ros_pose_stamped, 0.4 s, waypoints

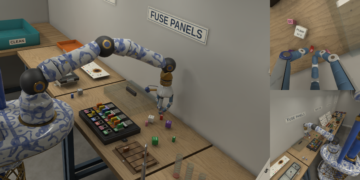R 665 -129 57, -1 0 -100, 85 53 -1, 15, tips 0 -28 146, 7 4 147, -8 5 147. Base. Camera -242 -1103 874, 52 71 -48, 82 -56 7
pose: {position: {x: 0.6646, y: -0.1289, z: 0.0573}, orientation: {x: -0.487, y: -0.874, z: 0.003, w: 0.005}}
gripper: {position: 0.0148}
thumb: {thumb_x: 0.0000, thumb_y: -0.0284, thumb_z: 0.1464}
index: {index_x: 0.0074, index_y: 0.0045, index_z: 0.1468}
middle: {middle_x: -0.0079, middle_y: 0.0047, middle_z: 0.1469}
base: {forward: 0.0000, left: 0.0000, turn_left: 0.000}

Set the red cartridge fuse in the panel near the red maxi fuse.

pose: {position: {x: 0.6690, y: -0.1297, z: 0.0470}, orientation: {x: -0.483, y: -0.876, z: -0.001, w: -0.001}}
gripper: {position: 0.0143}
thumb: {thumb_x: 0.0000, thumb_y: -0.0288, thumb_z: 0.1463}
index: {index_x: 0.0072, index_y: 0.0045, index_z: 0.1467}
middle: {middle_x: -0.0072, middle_y: 0.0048, middle_z: 0.1466}
base: {forward: 0.0000, left: -0.0001, turn_left: 0.000}
